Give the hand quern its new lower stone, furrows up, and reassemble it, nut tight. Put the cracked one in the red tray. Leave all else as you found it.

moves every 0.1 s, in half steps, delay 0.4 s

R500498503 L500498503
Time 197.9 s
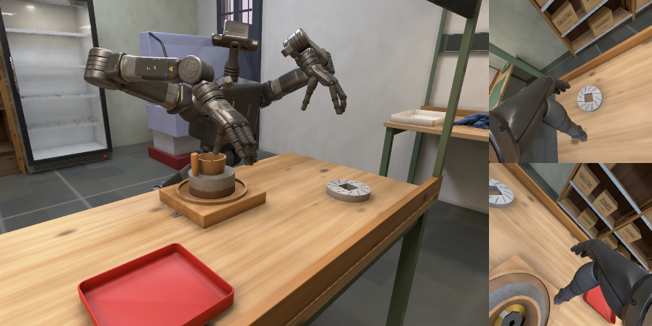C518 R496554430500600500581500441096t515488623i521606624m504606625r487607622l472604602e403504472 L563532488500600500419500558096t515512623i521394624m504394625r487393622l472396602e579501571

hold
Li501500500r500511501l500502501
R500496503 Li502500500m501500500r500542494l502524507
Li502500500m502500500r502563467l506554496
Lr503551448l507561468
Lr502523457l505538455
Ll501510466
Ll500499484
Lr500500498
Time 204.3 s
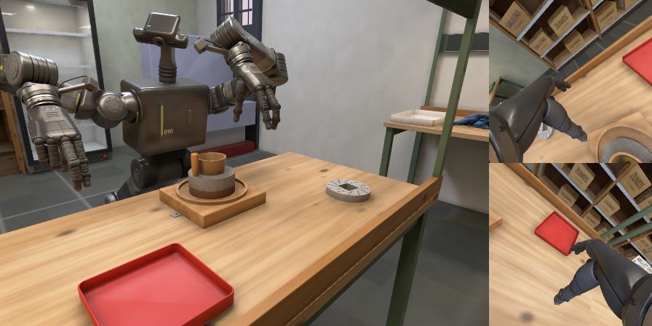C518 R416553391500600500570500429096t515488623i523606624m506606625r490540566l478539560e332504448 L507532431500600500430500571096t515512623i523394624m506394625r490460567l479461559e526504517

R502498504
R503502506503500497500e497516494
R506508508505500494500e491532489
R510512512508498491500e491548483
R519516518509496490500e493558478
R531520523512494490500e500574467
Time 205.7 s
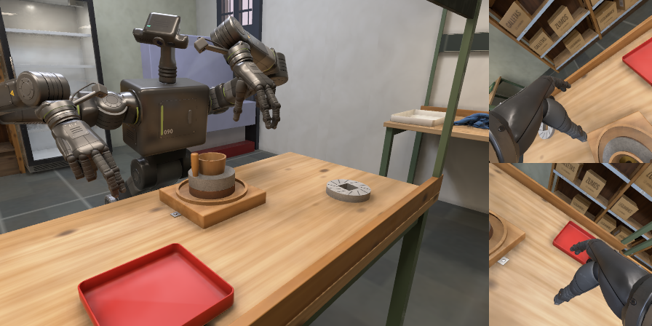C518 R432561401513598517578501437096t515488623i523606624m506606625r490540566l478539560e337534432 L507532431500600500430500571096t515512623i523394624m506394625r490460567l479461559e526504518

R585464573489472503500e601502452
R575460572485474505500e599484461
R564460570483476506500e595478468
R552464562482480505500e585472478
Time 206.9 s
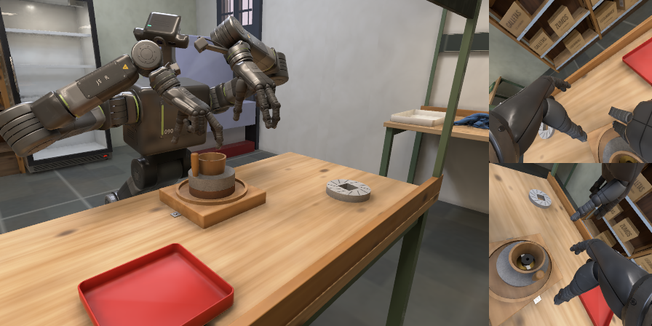C518 R473546435500600501598500479096t515488623i523606624m506606625r490540566l478539560e386533411 L507532431500600500430500571096t515512623i523394624m506394625r490460567l479461559e526504517

hold
hold
hold
R499496504
R500496506
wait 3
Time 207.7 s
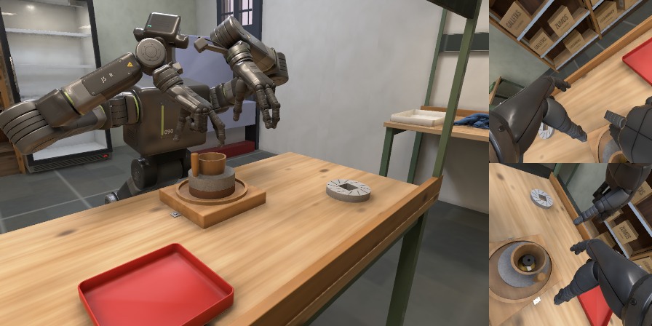C518 R473545435500600500598500479096t515488623i523606624m506606625r490540566l478539560e386533411 L507532431500600500430500571096t515512623i523394624m506394625r490460567l479461559e526504517

R502500515500498500500t500501500m500499500
R507504531500494500500
R513512550500490500500
R518518563500488500500
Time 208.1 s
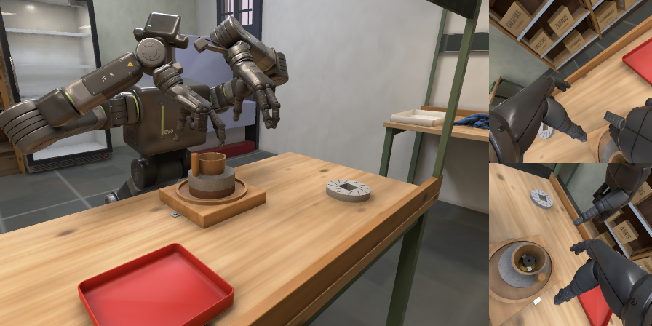C518 R473545435500600500598500479096t515488623i523606624m506606625r490540566l478539560e387533411 L507532431500600500430500571096t515512623i523394624m506394625r490460567l479461559e526504517

R519526571499486499500
R519534571500486500500
R512536555500488500500
R507532534500492500500
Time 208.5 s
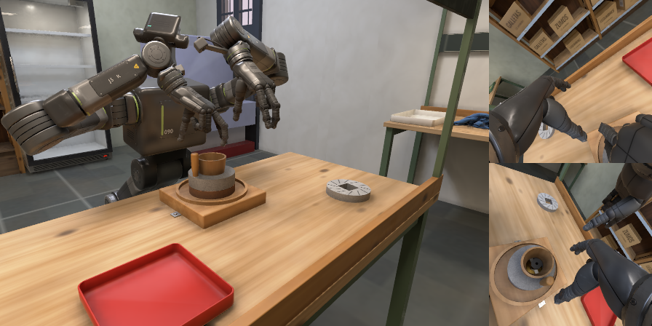C518 R476548446500600500599500487096t515489623i523606624m506606625r490540566l478539560e391534411 L507532431500600500430500571096t515512623i523394624m506394625r490460567l479461559e526504517

R504520517
hold
R500498503
hold
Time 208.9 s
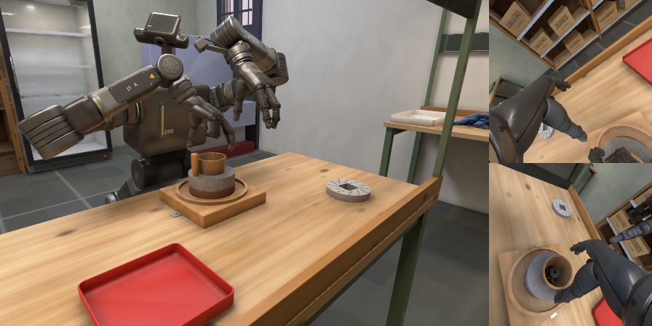C518 R479555455500600500600500494096t515489623i523606624m506606625r490540566l478539560e398537411 L507532431500600500430500571096t515512623i523394624m506394625r490460567l479461559e526504517

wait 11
R500510503
R500522503
R499530501
R499532501t500508501i500494501m500497500
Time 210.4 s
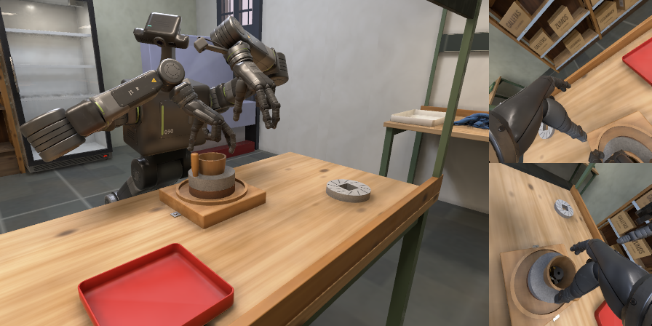C518 R479556455500600500600500494096t515489623i523606624m506606625r490540566l478539560e398537411 L507532431500600500430500571096t515512623i523394624m506394625r490460567l479461559e526504517

R500528503t500510501i500492501m500495500
R502522504t500509501i501493501m500495500
Rt500507500i501495500m500495500
R500502503t500507500i500495500m500495500
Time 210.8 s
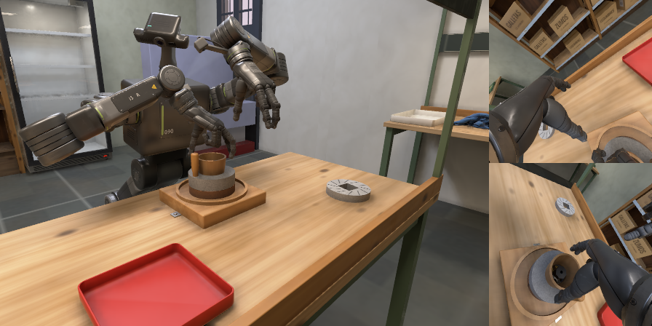C518 R479562455500600500600500494096t515491623i523604625m506605625r490540566l478539560e396541411 L507532431500600500430500571096t515512623i523394624m506394625r490460567l479461559e526504517

Rt500506500i500496500m500495500
Rt500501500i500501500m500495500
Rm500495500
Rm500495500
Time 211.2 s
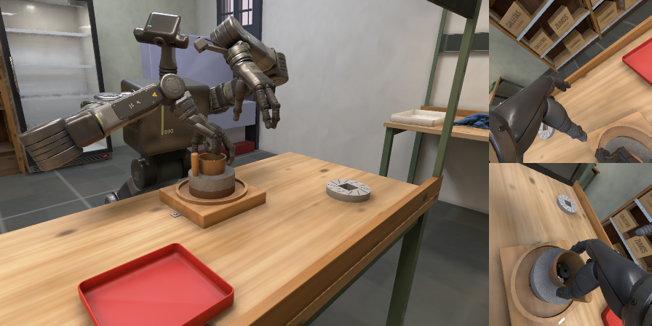C518 R479565455500600500600500494081t515501624i524595625m506598625r490540566l478539560e396542411 L507532431500600500430500571096t515512623i523394624m506394625r490460567l479461559e526504517

Rt500515501i499493501r500500499l501500499
Rt501528499i499487501m500490500r500500497l501500497
Rt502537496i499483501m500485499
Rm500484499r500500497l501500497
Ri499483500r500500497l501500497
Rm500483498r500500497
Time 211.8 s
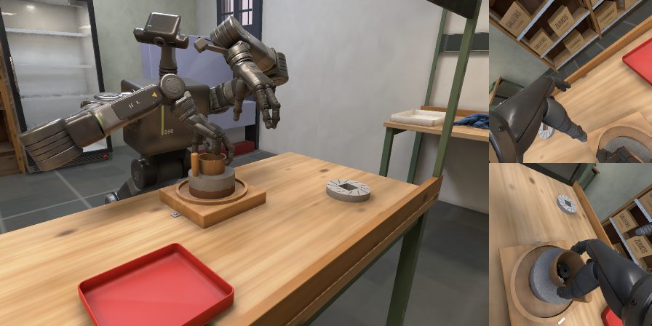C518 R479565455500600500600500494076t515503624i524594626m506594625r490540565l479539559e396543411 L507532431500600500430500571096t515512623i523394624m506394625r490460567l479461559e526504517

Rt501534495r500500497l500500498
R500496503r500500497l500500498
R500488503
R500478503r500501498l500501498 Lt500497501i501506501m500503500
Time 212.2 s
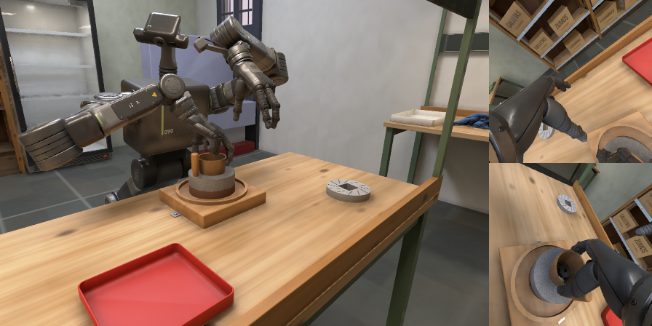C518 R479565455500600500600500494074t515504625i524593625m506594625r490540561l479539555e396542411 L507532431500600500430500571096t515512623i523394624m506394625r490460567l479461559e526504517

R500462503e504474498 Lt500492501i501511501m500508500
R499448504 Lt500488501i500514501m500512500
R500432503t502534496r500501498l500501499 Lt500488500i500512500m500512500
R500422503 Lt500489500i500511500m500512500
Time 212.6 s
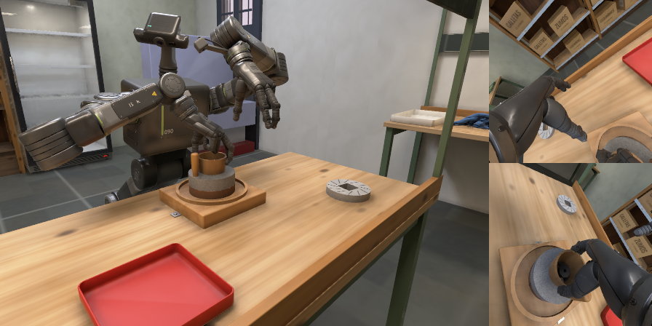C518 R479563455500600500600500494074t515504624i524593625m506594625r490540559l479540553e396541411 L507532431500600500430500571096t515512623i523396625m506394625r490460567l479461559e526504517

R499432501 Lt500488500i500511500m500512500
R494448497r499502499l500501499 Lt500486500i500512500m500512500
R482462481500504500500 Lt500488500i500505500m500512500
R467470462500508500500 Lt500496500i500505500m500505500
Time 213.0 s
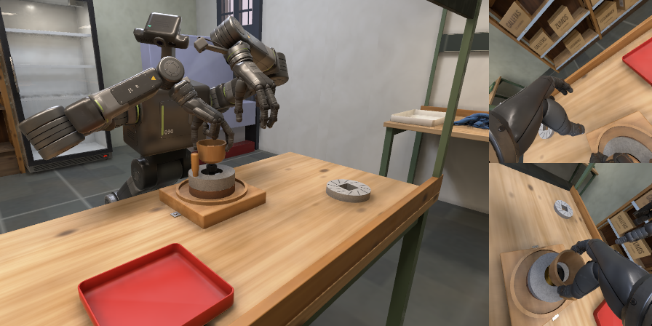C518 R479551455500600500600500494074t515504624i524593625m506594625r490541557l478541552e399534411 L507532431500600500430500571071t515497624i524413626m506409625r490460567l479461559e526504517

R452478443500512500500 Lt500498500m500505500
R440486429500514500500 Lt500501500i500501500m500501500
R436498425500516500500 Lt500492499i500504499m500505499r500499498
R439510428500516500500 L499498504t500499500i500501500m501501500r500500499
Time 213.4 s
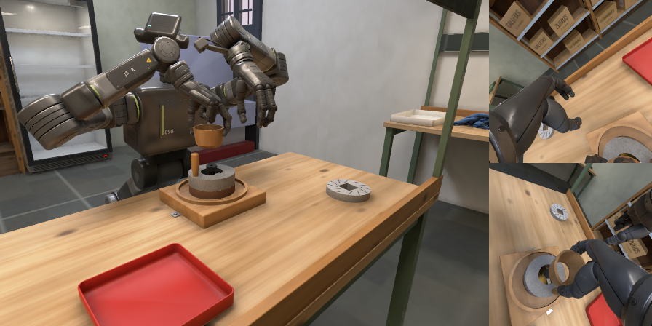C518 R475542451500600500600500492074t515504624i524593625m506594625r490543556l478542551e395530411 L507532431500600500430500571046t515484624i524423626m506423625r490460567l479461559e526504517

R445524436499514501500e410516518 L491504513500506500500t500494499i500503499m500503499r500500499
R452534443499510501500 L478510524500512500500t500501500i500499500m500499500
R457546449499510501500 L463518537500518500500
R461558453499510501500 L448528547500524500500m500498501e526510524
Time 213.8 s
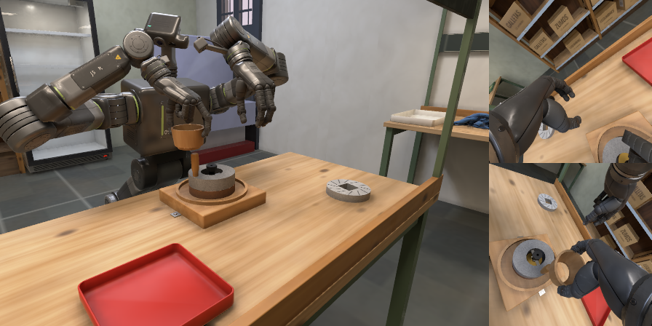C518 R463542435501600501598500481074t515504624i524593625m506594625r490543556l478542551e377533412 L507532431500600500430500571038t515480624i524427625m506427625r490460566l479461559e526504517

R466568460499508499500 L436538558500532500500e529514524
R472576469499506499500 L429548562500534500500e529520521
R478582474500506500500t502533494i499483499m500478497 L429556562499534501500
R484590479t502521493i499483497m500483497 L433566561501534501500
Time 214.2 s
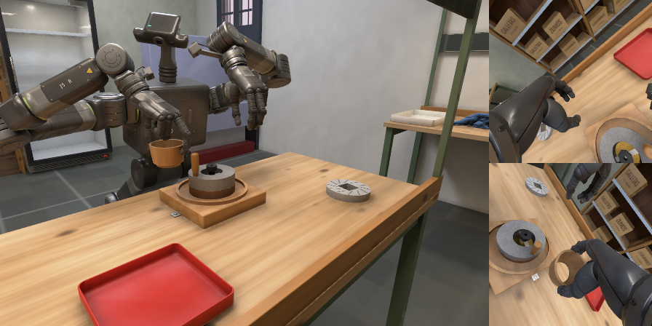C518 R452554423500600500596500472074t515504624i524593625m506594625r490543556l478542551e360537417 L498537439500600500442500581040t515480624i524426625m506425625r490460566l479461559e530505521

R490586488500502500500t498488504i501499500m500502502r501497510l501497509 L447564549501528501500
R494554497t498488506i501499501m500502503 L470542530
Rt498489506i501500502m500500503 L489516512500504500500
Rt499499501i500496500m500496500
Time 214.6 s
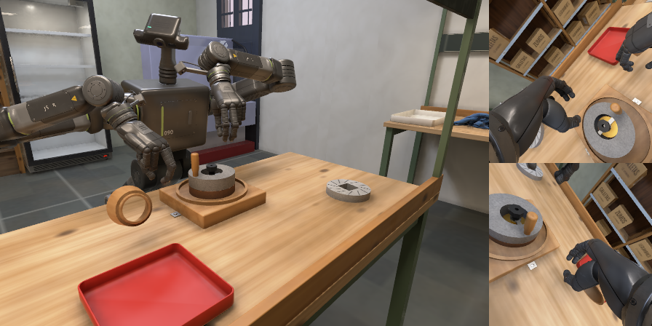C518 R448572417500600500595500470007t518545618i523567624m506568622r490543556l478542551e349540423 L484550451500600500463500593040t515481624i524426625m506425626r490460566l479461559e536511525

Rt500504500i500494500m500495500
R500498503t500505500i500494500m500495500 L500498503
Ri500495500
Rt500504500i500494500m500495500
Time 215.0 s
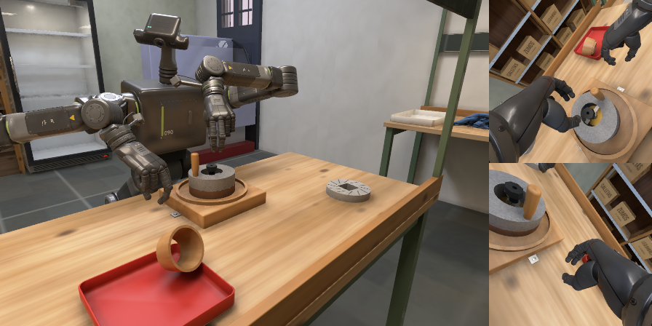C518 R447577417500600500595500469022t515532625i524568626m506570625r491540566l479539559e347540425 L481554454500600500467500594040t515481624i524426625m506425626r490460566l479461559e537514525

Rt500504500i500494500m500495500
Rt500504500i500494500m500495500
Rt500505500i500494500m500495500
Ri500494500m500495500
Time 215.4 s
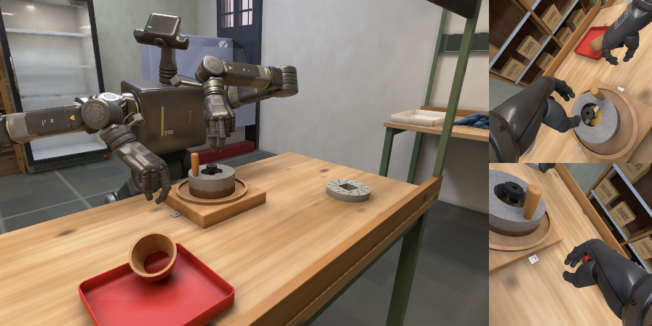C518 R447577417500600500595500469010t515537625i524561626m506564625r491540566l479539560e347540425 L481554454500600500467500594040t515481624i524426625m506425626r490460566l479461559e537514525

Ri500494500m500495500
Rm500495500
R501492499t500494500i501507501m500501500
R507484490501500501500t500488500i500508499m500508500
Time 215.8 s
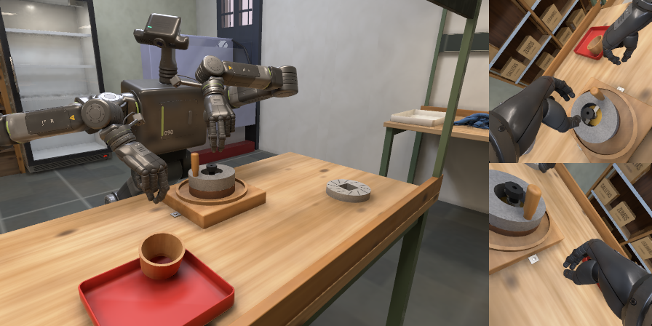C518 R447577417500600500595500469000t515542625i524554626m506558626r491540566l479539560e347540425 L481554454500600500467500594040t515481624i524426625m506425626r490460566l479461559e537514525

R513474474504502504500t500484500i500516500m500514500
R521472451507504507500t500482500i500519500m500517500
R528470428507504510500t500482500i499520500m500518500
R537474409510504512500t500481500i499518499m500518500
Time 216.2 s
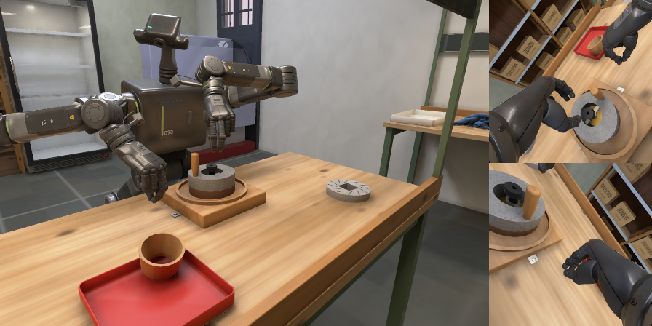C518 R448575416500600501595500469005t515537625i524557626m506558625r491540566l479539560e348541424 L481554454500600500467500594040t515481624i524426625m506425626r490460566l479461559e537514525

R542478398512506514500t500481500i500517499m500518500
R545482392513506515500t500482499i500517499m500517499
R542488395512506514500t500482499i500517500m500517500
R540496401512506514500t500485498m500514500e604484479
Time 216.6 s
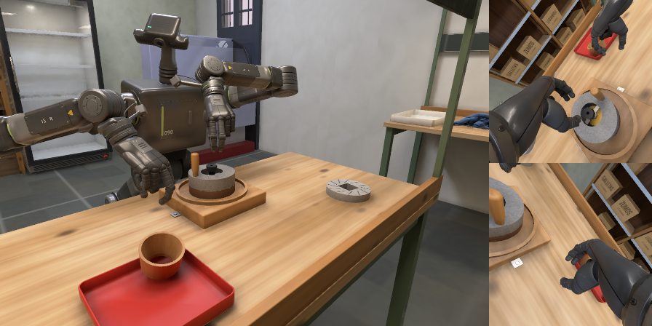C518 R453570402493600507594509467050t515515625i524580626m506580626r491540566l479539560e360543418 L481554453500600500467500594040t515481624i524426625m506425626r490460566l479461559e537514525

R533506414509506514500i500507499m500509500
R524514438505504510500i500503499
R515522463502502504500t500499500
R505528483499502501500i500503499
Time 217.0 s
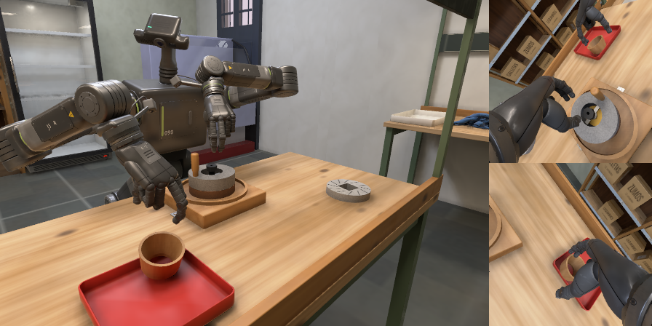C518 R462568380484597519591522465095t515492624i524602626m506601626r491540566l479539560e382543411 L481554453500600500467500594040t515481624i524426625m506425626r490460566l479461559e537514525

R501528496
R499516501
R500504503
hold
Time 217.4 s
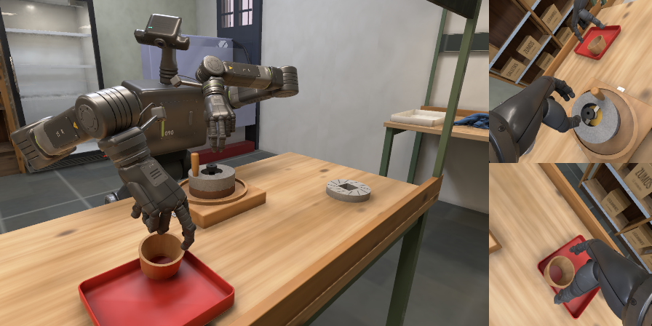C518 R465573370480595522589527464096t515488623i524603625m506605625r491540566l479539560e393542410 L481554454500600500467500594040t515481624i524426625m506425626r490460566l479461559e537514525

hold
R499506504
R496516507
R496520507501500501500
R498520509
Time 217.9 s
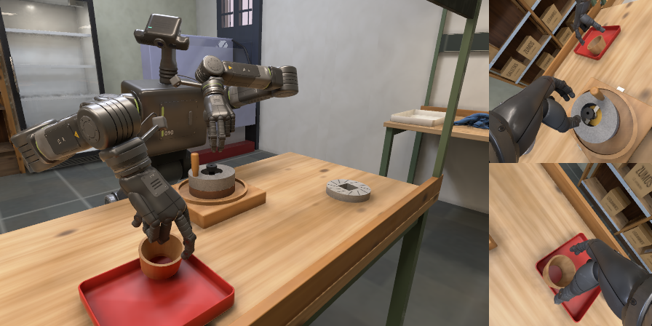C518 R465575370480596522589527463096t515489623i524604625m506605625r491540566l479539560e392543411 L481554454500600500467500594040t515481624i524426625m506425626r490460566l479461559e537514525

R498520509
R498520509499500501500
R496520507
R496518507
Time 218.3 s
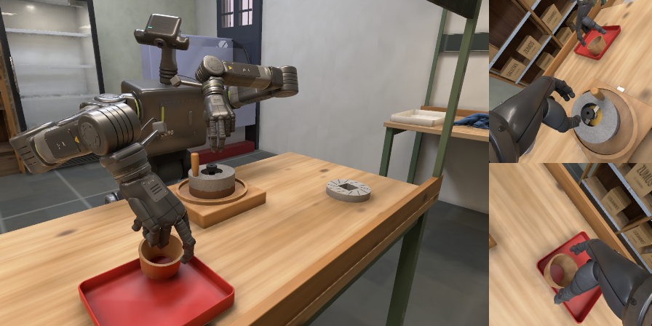C518 R465579371480595522589528463096t515489623i524604625m506605625r491540566l479539560e391545411 L481554453500600500467500594040t515481624i524426625m506425626r490460566l479461559e537514525

R497510506
hold
hold
Rt500502501i500498501m500497500
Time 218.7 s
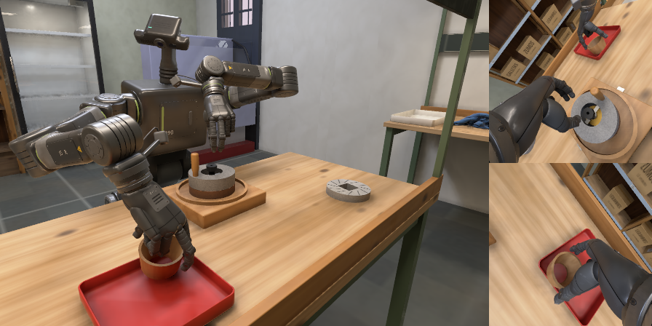C518 R464584372479595522589528463096t515489623i524604625m506605625r491540566l479539560e389547411 L481554454500600500467500594040t515481624i524426625m506425626r490460566l479461559e537514525

Rt500504501i500495500m500495500
Rt500505501m500495500
Rt500506501i500496500m500495500
Ri500495500m500495500
Ri500494500m500495500
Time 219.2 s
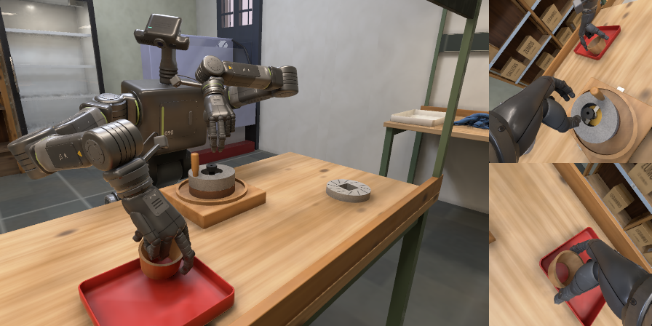C518 R464585372479595522589528463096t515489624i524603625m506604625r491540566l479539560e389548411 L481554454500600500467500594040t515481624i524426625m506425626r490460566l479461559e537514525

Rt500498500i501500500m500495500
Ri500502500m500495500
Ri500498500m501500500
Rt500511503i499491501m500495500r500501499l500500499
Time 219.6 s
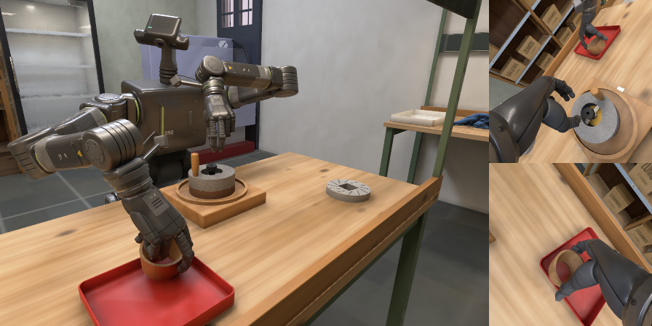C518 R464585372479595522589528463087t515494624i524596625m506596625r491540566l479539560e389548411 L481554454500600500467500594040t515481624i524426625m506425626r490460566l479461559e537514525

Rt500525503i499485501m500489499r500500497l500500497
Rt501534501i499483500m500484498l501500497
Rt501532501i499483500r500500497
Ri499482500m500483498r500500497l501501497
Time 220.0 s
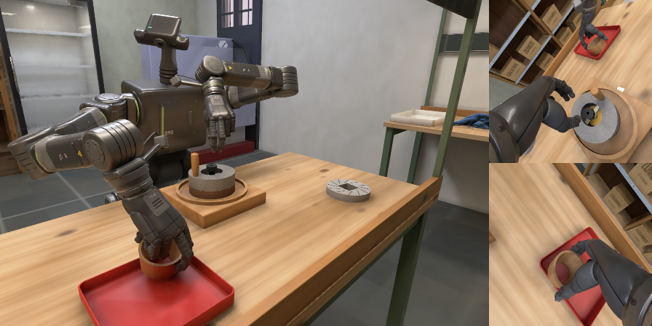C518 R464585372479595522589528463084t515494625i524593625m506593625r491540565l479539559e389548411 L481554454500600500467500594040t515481624i524426625m506425626r490460566l479461559e537514525

Rt501527500
Rr499500497l500500498
Rr499500497l500500498
hold
